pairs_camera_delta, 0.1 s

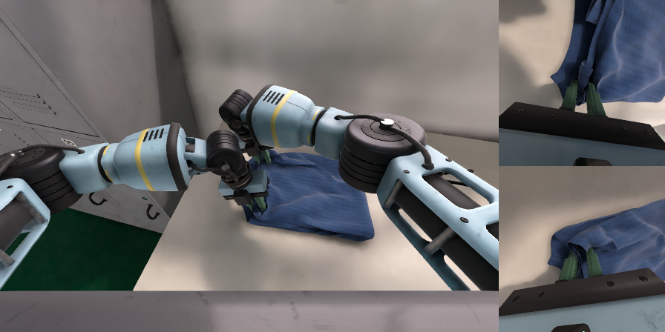R 48 -17 623, 37 59 72, 92 -12 -37, 17. L 22 108 525, 35 65 67, 93 -14 -35, 18. Base. Head 0 52. Camera 1303, 0 -62 -79

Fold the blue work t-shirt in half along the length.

R: position x=+0 y=-1 z=+1 rotation rx=+0.0 ry=-0.8 rz=+0.6 grip=+9 | L: position x=+0 y=-2 z=-1 rotation rx=+0.0 ry=-0.8 rz=+0.6 grip=+8 | base forward=+0 left=+0 turn_left=+0.0
